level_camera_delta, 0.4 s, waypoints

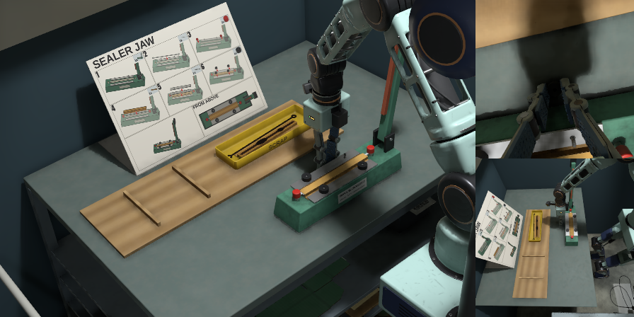R 128 1123 1409, 0 100 0, 75 0 66, 21. Base. Camera 1151, -5 61 79, 100 8 0

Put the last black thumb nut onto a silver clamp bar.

R501464500500500500490 B500500500
